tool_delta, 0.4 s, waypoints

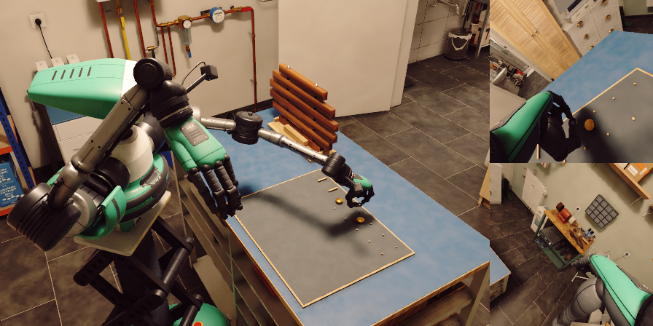R -80 502 619, 0 100 0, 69 0 -72, 96, tips 15 -12 123, 21 106 124, 4 106 125, -13 107 122, -28 104 102. L 336 1023 1154, 1 100 0, -90 1 -44, 6, tips 18 -32 107, 19 -60 108, 7 -45 64, -10 -42 57, -21 -41 52. Base. Camera 1096, -3 58 81, 100 5 0

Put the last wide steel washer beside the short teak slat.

R500500500 L475497439500500497494t500497498i500504498m500500500r500501500l500500500 B500500500
